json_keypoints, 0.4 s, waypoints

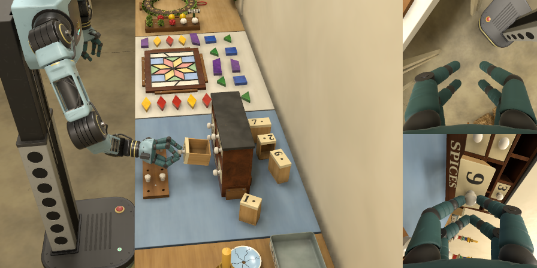R 416 -252 101, 97 -21 -10, 15 23 96, 14, tips 19 -13 129, 19 17 130, -19 5 127, -19 -6 127. L 90 423 136, 7 -7 -99, -72 -70 0, 30, tips 19 23 131, 19 -23 131, -19 -23 131, -19 23 131. Base. Camera 345 -1480 1215, 10 76 -64, 99 -13 0
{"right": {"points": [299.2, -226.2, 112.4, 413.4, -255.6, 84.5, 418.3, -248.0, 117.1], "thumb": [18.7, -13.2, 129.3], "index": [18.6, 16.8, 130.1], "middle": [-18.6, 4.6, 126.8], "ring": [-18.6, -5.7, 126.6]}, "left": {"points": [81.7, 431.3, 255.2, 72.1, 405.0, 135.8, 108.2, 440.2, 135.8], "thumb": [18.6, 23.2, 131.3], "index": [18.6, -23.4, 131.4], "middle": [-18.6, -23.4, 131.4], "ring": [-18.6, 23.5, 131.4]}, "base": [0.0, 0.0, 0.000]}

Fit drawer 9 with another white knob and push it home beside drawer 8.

{"right": {"points": [306.6, -234.9, 96.7, 423.7, -260.4, 85.1, 425.0, -255.2, 104.6], "thumb": [18.7, 5.7, 120.3], "index": [20.6, -13.2, 114.1], "middle": [-18.6, -13.9, 115.2], "ring": [-18.6, 12.9, 115.1]}, "left": {"points": [81.7, 431.8, 254.9, 72.0, 405.3, 135.5, 108.2, 440.7, 135.4], "thumb": [18.6, 23.1, 131.3], "index": [18.6, -23.7, 131.4], "middle": [-18.6, -23.7, 131.4], "ring": [-18.6, 23.8, 131.4]}}
